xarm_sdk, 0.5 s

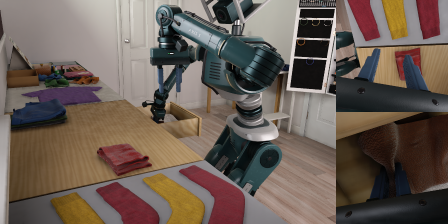R 308 -463 714, 18 -21 -96, 20 -95 24, 12. L 360 327 1125, -1 2 -100, 100 0 -1, 41. Base. Camera 519 1219 1337, -16 -94 -30, -99 17 1
right.set_servo_cartesian([308.4, -463.3, 714.2, 165.8, -7.5, 13.7])
right.set_gripper_position(91)
left.set_servo_cartesian([359.6, 327.1, 1125.4, -179.2, -1.2, 90.2])
left.set_gripper_position(317)
base.move(0.0, 0.0, 0.0)

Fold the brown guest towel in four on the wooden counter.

right.set_servo_cartesian([290.1, -447.0, 729.7, 165.8, -7.5, 13.7])
right.set_gripper_position(51)
left.set_servo_cartesian([359.5, 327.1, 1125.2, -179.2, -1.2, 90.2])
base.move(0.0, 0.1, 0.0)
